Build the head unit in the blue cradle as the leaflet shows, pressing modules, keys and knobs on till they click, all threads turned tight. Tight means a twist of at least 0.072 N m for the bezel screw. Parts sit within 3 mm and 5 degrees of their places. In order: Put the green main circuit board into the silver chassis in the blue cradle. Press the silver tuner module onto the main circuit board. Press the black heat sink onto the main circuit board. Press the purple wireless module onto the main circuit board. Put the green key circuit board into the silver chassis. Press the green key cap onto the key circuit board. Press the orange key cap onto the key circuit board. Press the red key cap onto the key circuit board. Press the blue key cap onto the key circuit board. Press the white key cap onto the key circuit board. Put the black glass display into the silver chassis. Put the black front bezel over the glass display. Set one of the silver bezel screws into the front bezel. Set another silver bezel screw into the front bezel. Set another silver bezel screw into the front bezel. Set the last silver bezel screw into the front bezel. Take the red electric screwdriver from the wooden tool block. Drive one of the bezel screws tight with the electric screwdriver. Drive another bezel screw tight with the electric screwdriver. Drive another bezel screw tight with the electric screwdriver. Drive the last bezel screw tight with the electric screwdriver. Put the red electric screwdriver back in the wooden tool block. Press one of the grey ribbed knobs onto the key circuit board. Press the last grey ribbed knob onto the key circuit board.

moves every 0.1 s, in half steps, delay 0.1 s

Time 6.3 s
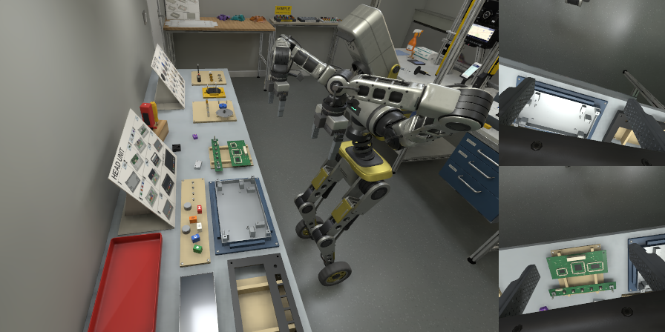C540 R535634504500600500526500403110e546589574 L566625425500600500526500403110e628568388

hold
R500494500 L500494500
R500480500e500482500 L500480500e500482500
R500464500e500464500 L500464500e500464500
R500456500e500456500 L500454500e500456500
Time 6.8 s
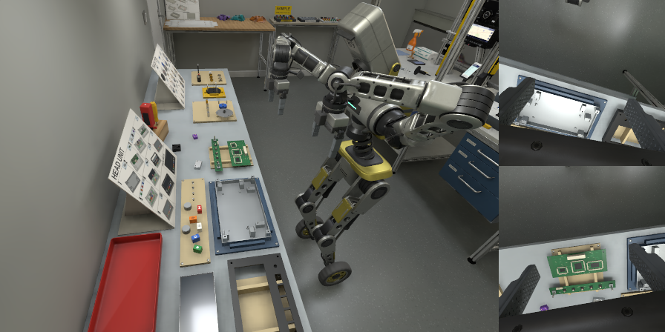C540 R535630504500600500526500403110e546588574 L566622425500600500526500403110e628567388

R500456500e500456500 L500454500e500456502
R500460500e500460500 L500462500e500458500
R500474500e498468500 L500476500e500468498
hold
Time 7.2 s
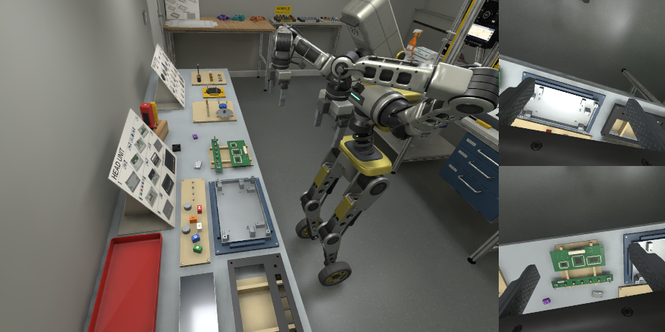C540 R535621504500600500526500403110e546578574 L566613425500600500526500403110e628557388

hold
L500500500
hold
hold
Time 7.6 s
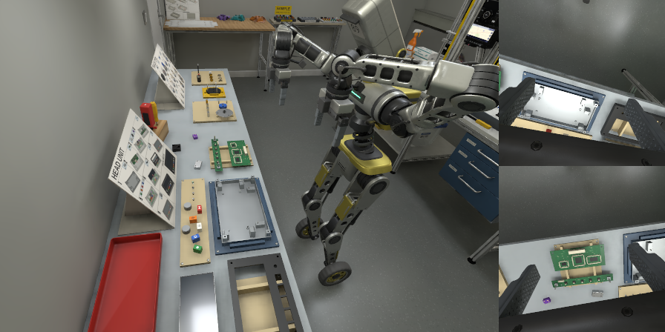C540 R535621504500600500526500403110e546576574 L566612425500600500526500403110e628555388

hold
L499498496
L501498489
L503496481499498502500
L506494474499498504500e524500496
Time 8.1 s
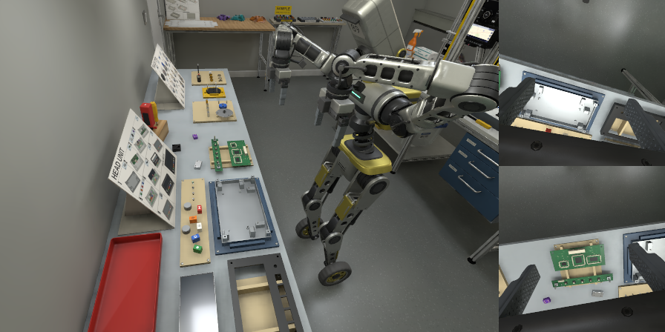C540 R535621504500600500526500403110e546576574 L566612424500600500526500403110e629555387

L506494467499498504500e530500496
L508494461499498504500e533504493
L513492453499498504500e539508490
L516492448500498506500e545512489
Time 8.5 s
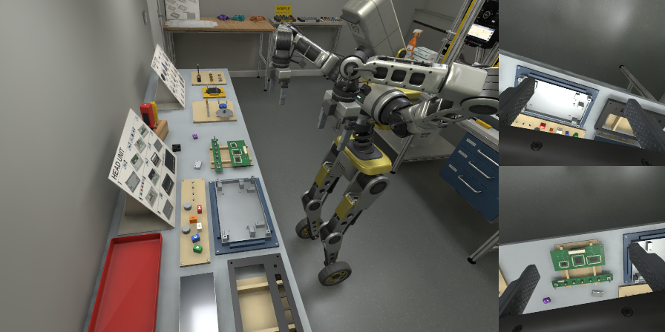C540 R535621504500600500526500403110e546576574 L568611416497600499528500404110e635556386

L519494444500498506500e546516488
L522498441500500506500e548522488
L524502442502500508500e550526485
L529506443504502507500e552532485
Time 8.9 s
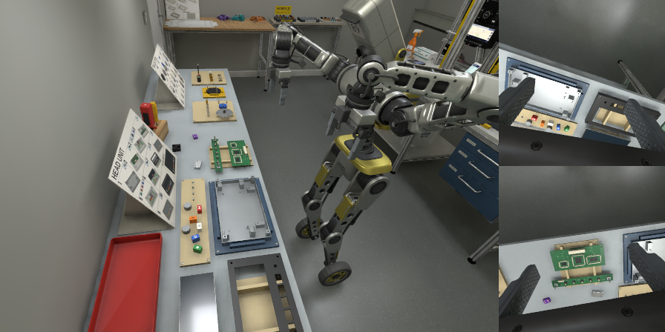C540 R535621504500600500526500403110e546577574 L572610404492600500528502404110e645560383

L529510445503504505500e547538484
L530516447505506505500e544544485
L527524454506510507500e542548485
L525530461508514506500e537554482
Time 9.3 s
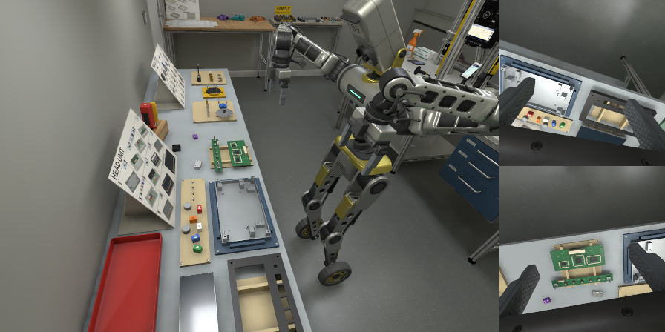C540 R535621504500600500526500403110e546577574 L578612392486599504525508404110e656569379

L521536468508516506500e529556482
L515540478508520506500e520558482
L509544487507524504500e512560482
L503546495507528504500e499562482
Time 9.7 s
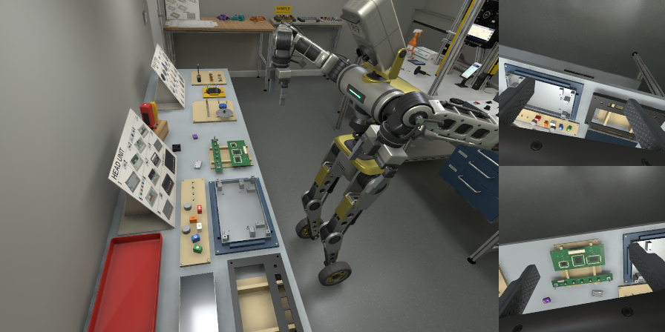C540 R535621504500600500526500403110e546576574 L583620385482597513512515402110e663582375

L495548503507532504500e491560482
L488546511505534505500e483560482
L482542519503536505500e475558482
L475538525501540506500e464548482
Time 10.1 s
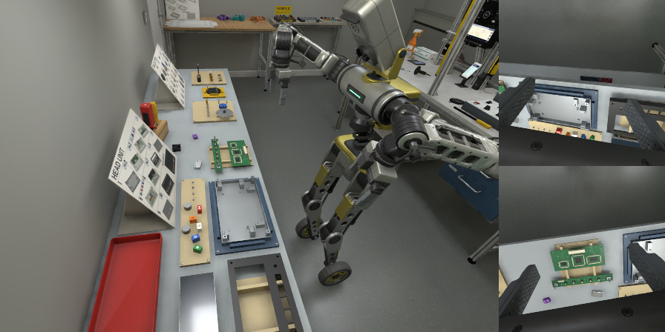C540 R535621504500600500526500403110e546576574 L582630385482596523488521403110e662595371

L474536527500542506500e459538484
L473532530497544505500e456532489
L471526532495544503500e452526490
Re500496500 L472520534493544504500e450516492
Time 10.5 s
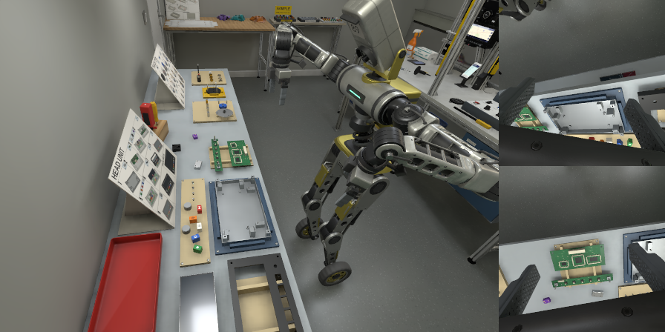C540 R535621504500600500526500403110e546576574 L576638391486595528456519412110e653605368

Re502500500 L473518532491544504500e451508494
Re502502500 L473512530486544503500e450500496
L475508525486540502500e451496496
Re500500500 L478506520486538502500e456490499
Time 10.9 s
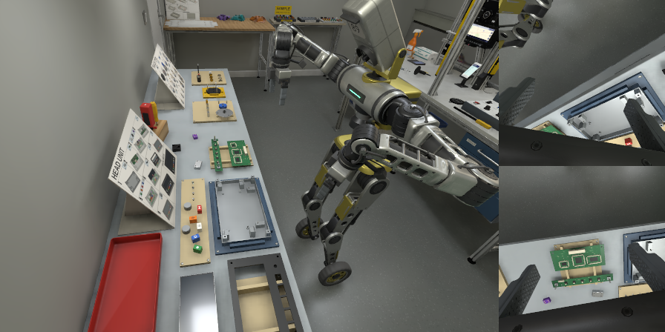C540 R535621504500600500526500403110e546576574 L569642399494597523426511433110e639607367

L482506517486534502500e462486504
L485502514486532502500e466486503
L486500510485530500500e468480504
L487498507485526500500e472482503
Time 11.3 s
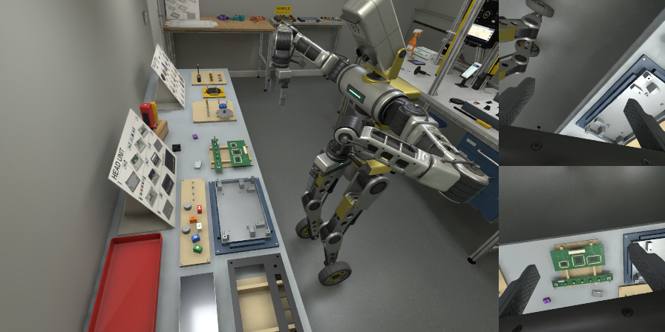C540 R535621504500600500526500403110e546576574 L566643402497599515413505452110e632604367

L489498505487520499500e476482504
L492498502489518499500e481480505
L494496500490516501500e486484503
L494496501492512500500
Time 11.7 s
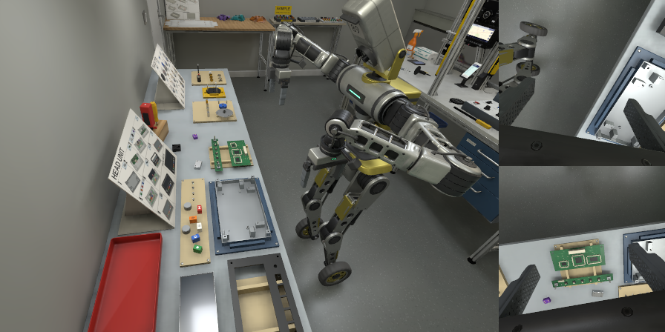C540 R535621504500600500526500403110e546576574 L564643403500600505405501467110e627600368

L496498501496508499500
L498500500498504500500
hold
L500500500498500500500
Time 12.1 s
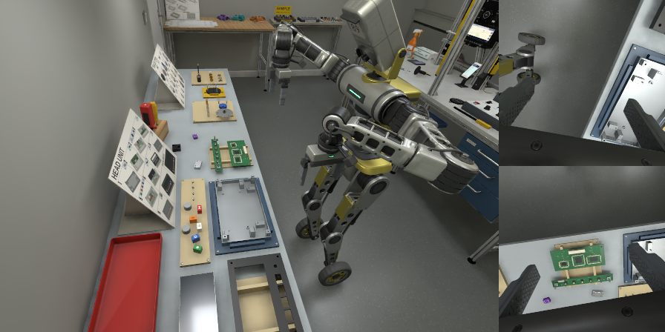C540 R535621504500600500526500403110e546576574 L563642403500600501403500474110e625599368

hold
hold
hold
B506500502
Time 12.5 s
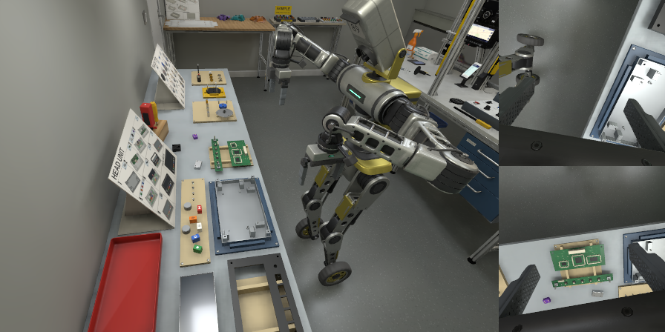C540 R535621504500600500526500403110e546576574 L563642403500600500403500474110e625599368

B517500505
L498502499 B531500509
B543501513
B553501516
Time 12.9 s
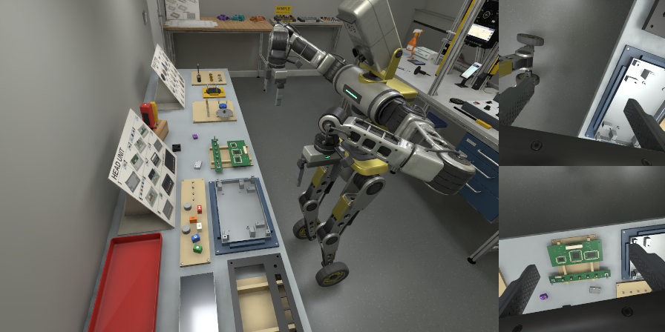C540 R526621499500600500528500404110e532576569 L556642400499600500404499472110e616599365

B558501517
B559501517
B557501517
B552500516
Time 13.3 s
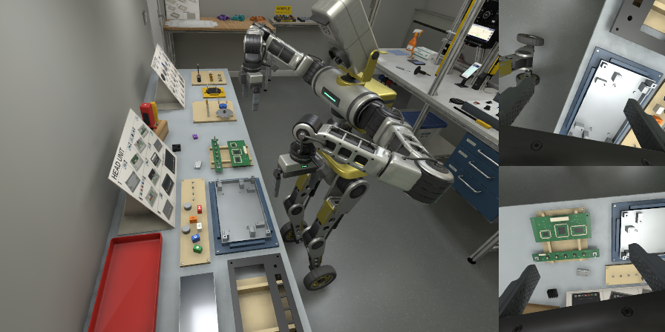C540 R504621488500600500532500405110e511576559 L538642389500600500405500468110e603599358

B543500513
B531500509
B518501505
hold
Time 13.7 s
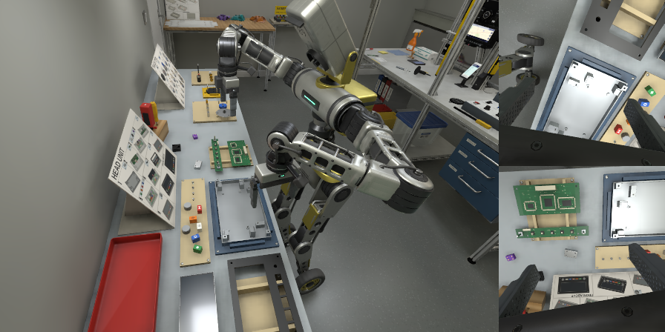C540 R485621477500600500536500407110e489576548 L524642380500600500407500464110e590599352

hold
hold
hold
hold
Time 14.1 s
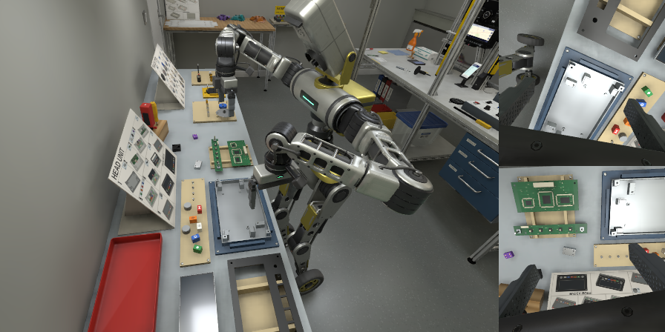C540 R485621476500600500536500407110e488576547 L524642379500600500407500464110e589599351

hold
hold
R501510506500508500490
R505520511500518500500
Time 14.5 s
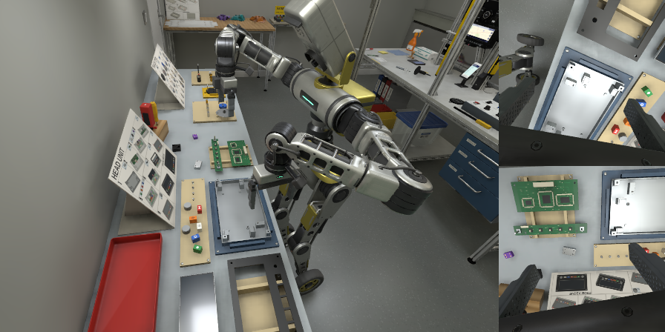C540 R485621476500600500536500407109e488576548 L523642379500600500407500464110e589599351

R506530517500528500500
R509536520500534500500
R510540522500536500500
R508540523500538500500
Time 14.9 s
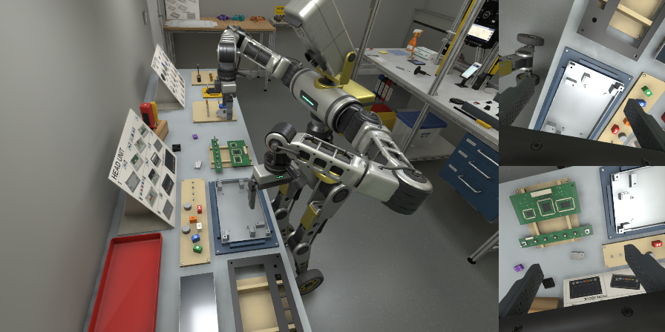C540 R486627479500600500517500402100e488578551 L523642379500600500407500464110e589599351

R510542522500538500500
R510540522500538500500
R510540522500538500500e506510523
R510542522500538500500e507508521
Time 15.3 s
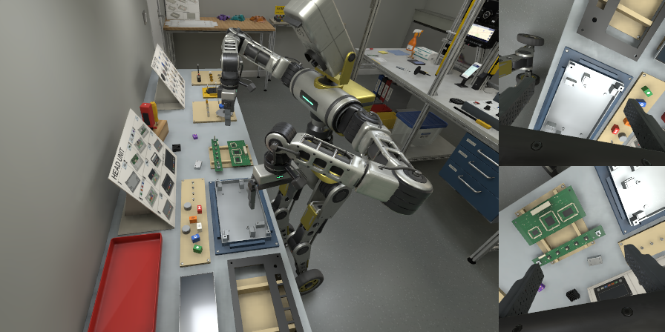C540 R488636484500600500488500401100e489582557 L523642379500600500407500464110e589599351

R510540522500538500500
R508540523500538500500
R508542523500538498500
R510540522500538498500
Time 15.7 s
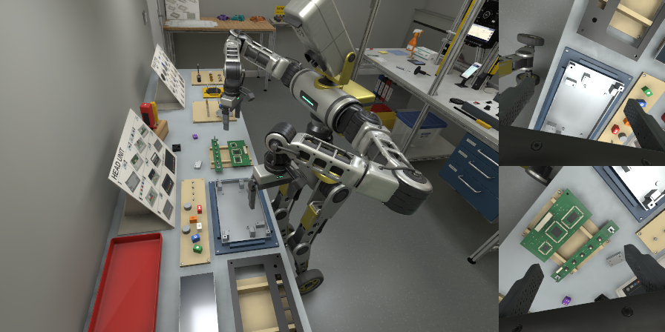C540 R490645489499600500460500409100e490584561 L523642379500600500407500464110e589599351

R510540522500538500500
R510540522500538500500
R510540522500538500500
R508542523502538500500e505510513
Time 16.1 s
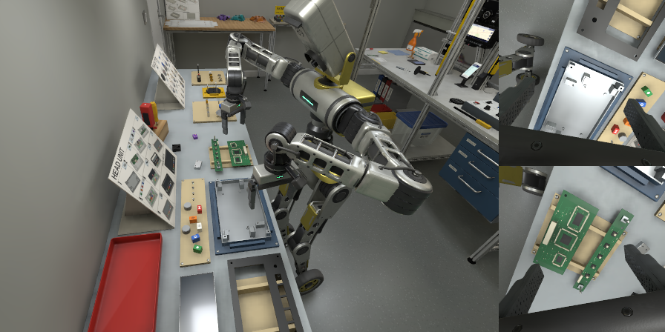C540 R492654494500600500435500424100e491589566 L523642379500600500407500464110e589599351

R507540521500538500500
R509536520500538500500
R509532518500538500500
R506528515500536500500
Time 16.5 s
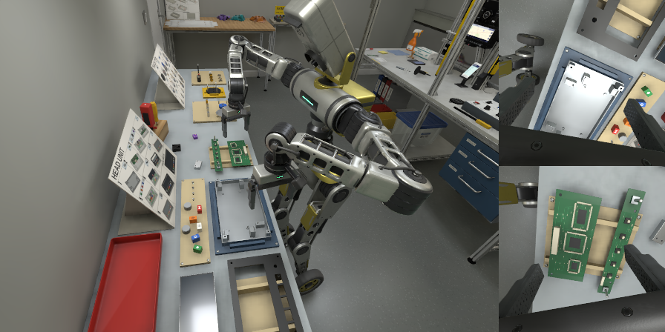C540 R494663499500600500415500447100e493592569 L523642379500600500407500464110e589599351

R505522511500536500500
R505524511500536500500
R506536517500530500500
R509550520500520500500
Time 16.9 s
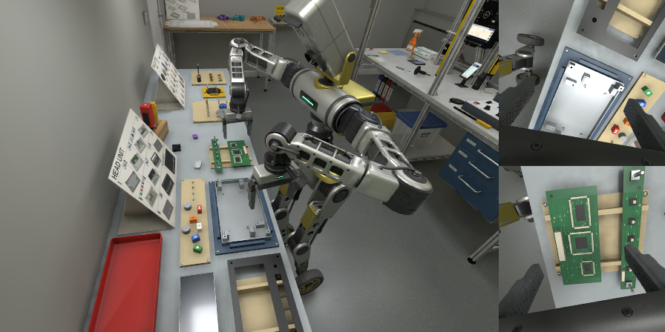C540 R495670502500600500403500476100e494597573 L523642379500600500407500464110e589599351

R508552516500510500500
R505544511
R501526506
hold
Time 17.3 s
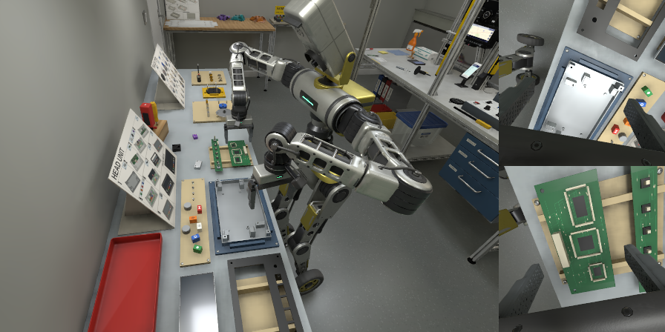C540 R497680506500600500402500482100e494601574 L523642379500600500407500464110e589599351

hold
hold
R500518500e495498495
R500538502
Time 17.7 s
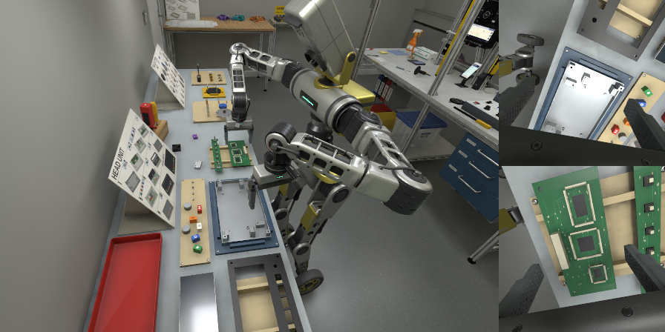C540 R497682506500600500402500482100e494601573 L523642379500600500407500464110e589599351

R502546501
R502548500e491530490
R500546500e494534493 Le500500500
R500540500e497528495
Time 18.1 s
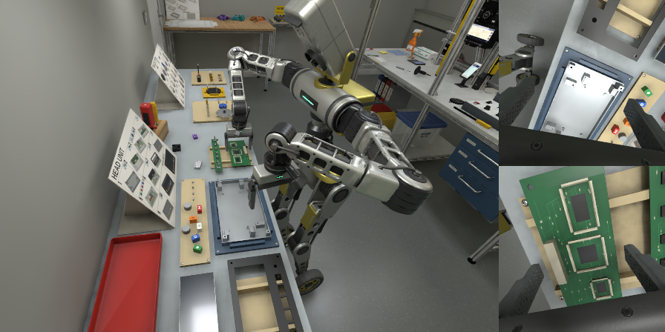C540 R497692506500600500402500482100e492605571 L523642379500600500407500464110e589598351

R500522500
R500506500
hold
hold
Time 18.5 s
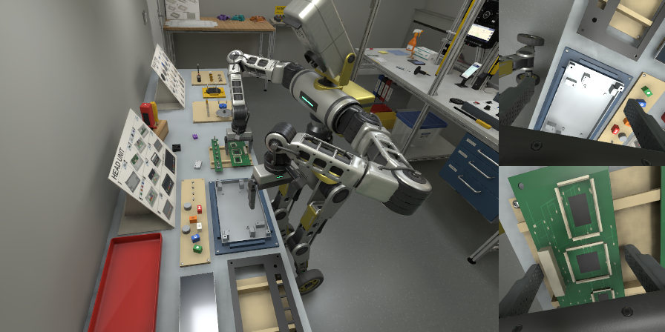C540 R497696506500600500402500482100e492609570 L523642379500600500407500464110e589599351

hold
R500500500500500500460
R500500500500500500460
R500500500500500502460
R500500500500500500490
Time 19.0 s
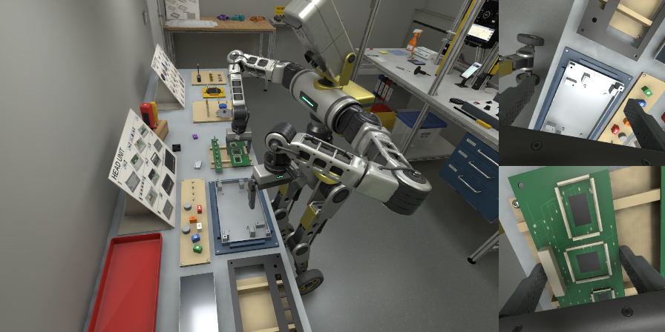C540 R497696506500600500402500482087e492609570 L523642379500600500407500464110e589599351

R500488500500500500490
R500466498500500500490
R499450482
R499444455
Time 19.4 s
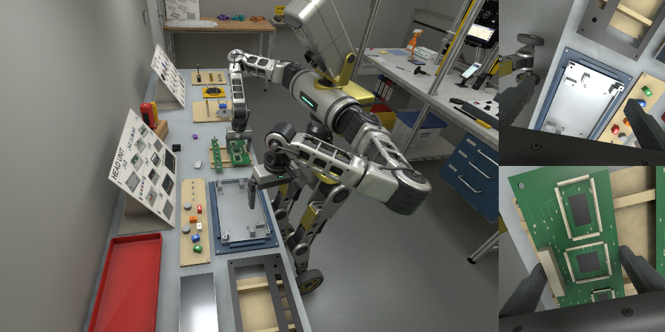C540 R497692506500600500402500482087e492607571 L523642379500600500407500464110e589599351

R499450432
R499462418
R499474407
R500482403e465488395
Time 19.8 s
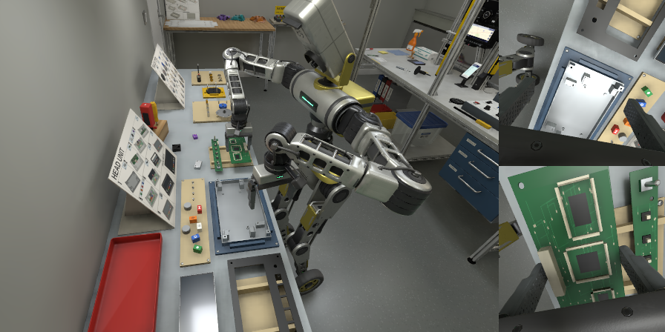C540 R497682492500600500402500482087e486603559 L523642379500600500407500464110e589599351

R499486401
R498490397
R498494397
R498494397
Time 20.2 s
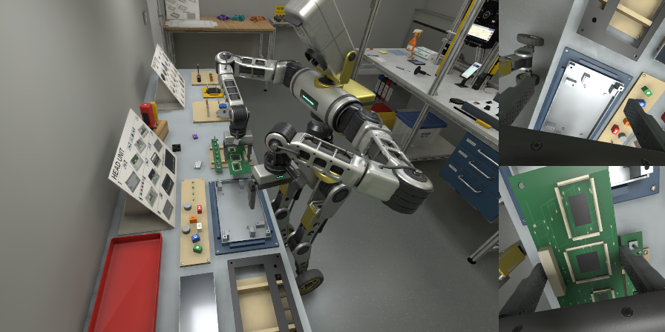C540 R497679467500600500402500482087e479602531 L523642379500600500407500464110e589598351

R498496397
R498498397
R498500397
R499504401
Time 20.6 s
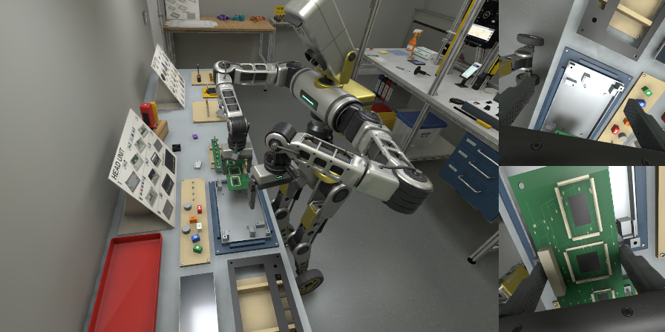C540 R496678447500600500402500482087e480604515 L523642379500600500407500464110e589598351

R498512405
R497518410
R497528424
R497540441
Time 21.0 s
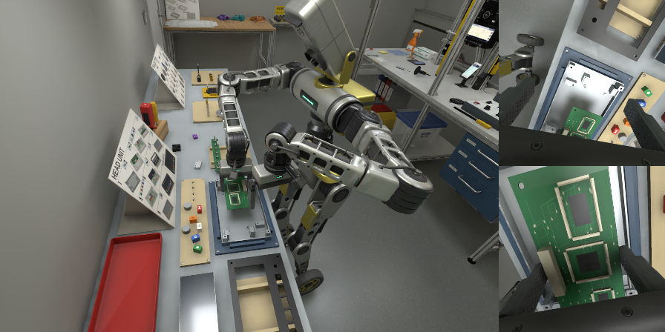C540 R497680426501600501402501482087e487609495 L523642379500600500407500464110e589598351

R497546464
R496544485
R497532497
R498514500
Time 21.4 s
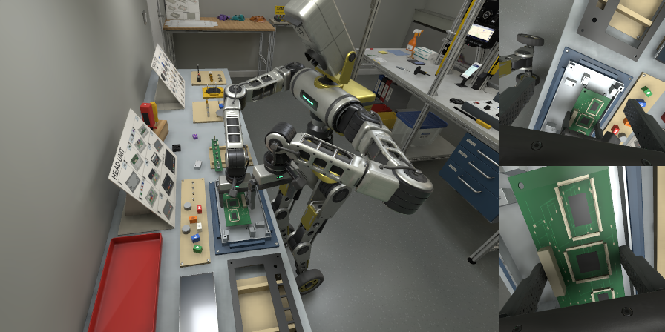C540 R496690417500600500402500482087e493616486 L523642379500600500407500464110e589598351

hold
hold
hold
hold
R498510500
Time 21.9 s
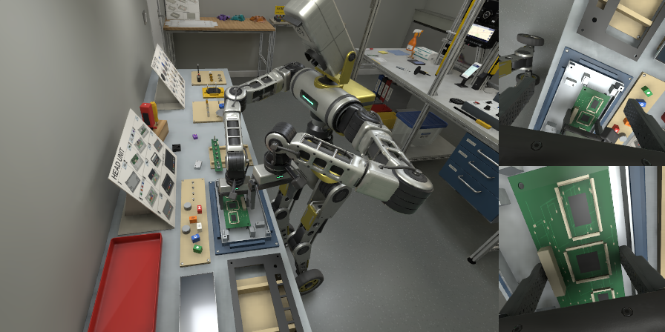C540 R496691417500600500402500482087e493616486 L523642379500600500407500464110e589598351

R498522500
R498524500
R498518500
R498510500
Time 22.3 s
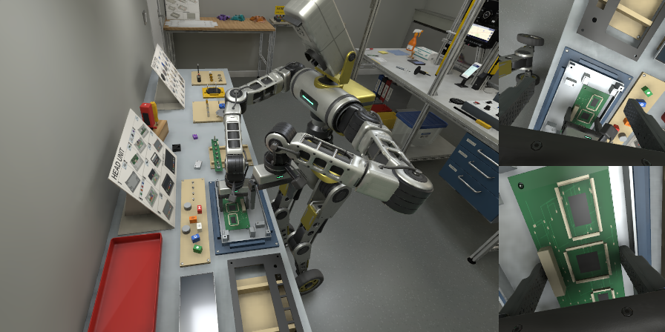C540 R496695417500600500402500482087e494618486 L523642379500600500407500464110e589598351

hold
hold
R500502500500500500510
R500502500500500500509
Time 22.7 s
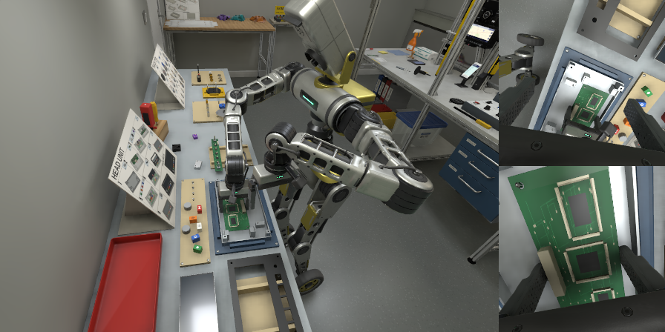C540 R496696417500600500402500482087e494619486 L523642379500600500407500464110e589598351

R500500500
hold
R500488500
R498466500
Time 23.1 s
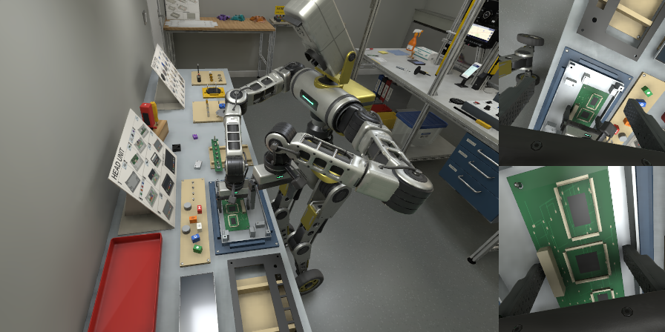C540 R496696417500600500402500482096e494619486 L523642379500600500407500464110e589598351

R489450515
R476444537
R463450557498502499500
R454464570494506500500e457466581
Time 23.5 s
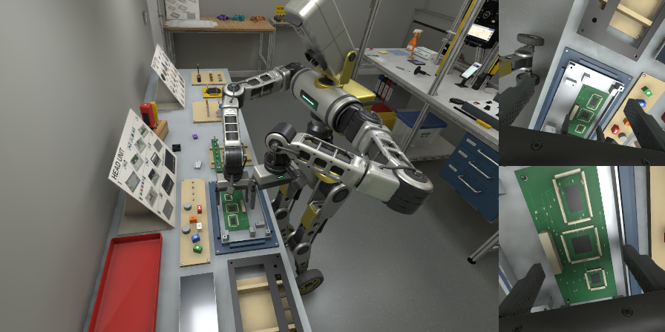C540 R493687421500600500402500482096e490613491 L523642379500600500407500464110e589598351

R450476577491510498500
R447484582489512499500
R445490582487512499500
R443496585489510499500
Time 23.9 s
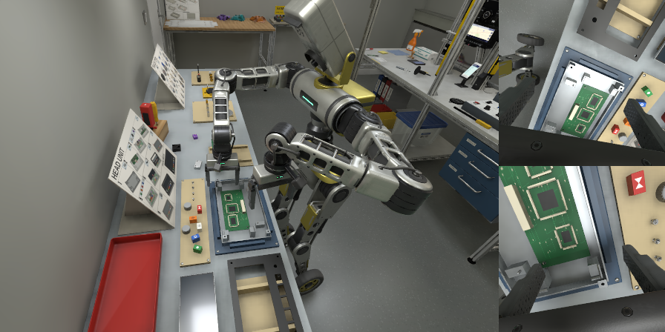C540 R482680437500600493401499489096e481607511 L523642379500600500407500464110e589598351

R443498585489510499500
R444500587492510500500
R442500587492510500500
R442500587491510498500
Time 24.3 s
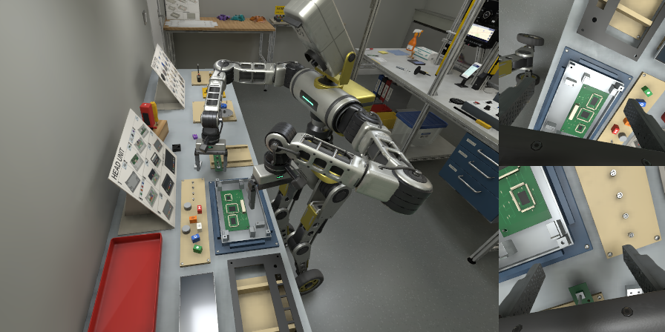C540 R470679456499599484400499497096e479607534 L523642379500600500407500464110e589598351

R442500587491508498500e517496582
R445500582492508500500
R452498570492508500500
R464498553494506500500
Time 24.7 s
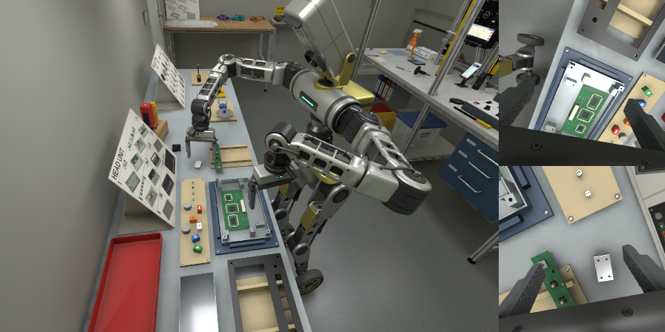C540 R457679476499597477400500504096e483607553 L523642379500600500407500464110e589599351

R479500532498504500500
hold
R498500500
R500500500500500500500
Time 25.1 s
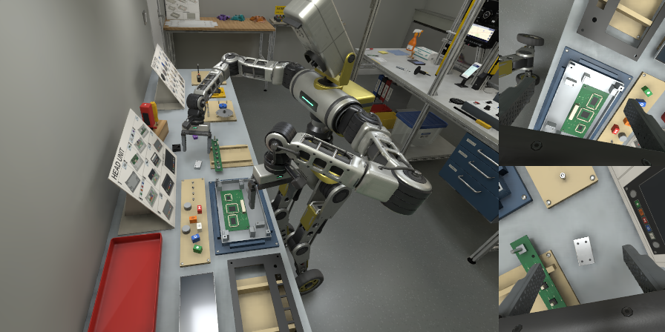C540 R452679483498597475400500507096e485608559 L523642379500600500407500464110e589599351

R500500500
R500514500500500500460
R500536500500500500460
R500554500500498500460
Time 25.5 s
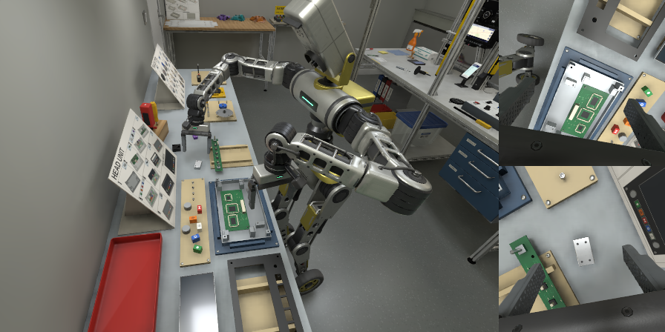C540 R452680483498597475400500507084e485609559 L523642379500600500407500464110e589599351

R498562500500498500483
R500560500
R500550500
R500534500
